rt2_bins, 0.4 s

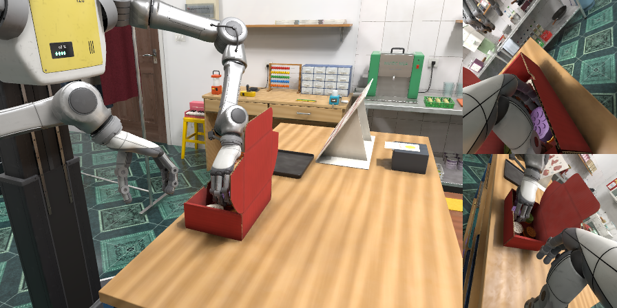R 487 -198 1018, 14 -10 -98, 58 82 0, 71, tips 11 7 134, 25 95 136, 6 94 135, -11 95 131. L 537 101 875, 18 1 -98, 0 100 1, 67, tips 12 -9 134, 25 -93 135, 6 -93 135, -12 -93 131. Base. Camera 943 -759 1366, -38 85 -35, 91 41 -1

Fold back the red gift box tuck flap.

0 128 128 128 128 128 128 79 128 128 128 128 128 128 128 128 128 128 128 128 127 128 163 128 128 128 90 128 128 128 128 128 128 128 128 128 128 128 128 128 128 128
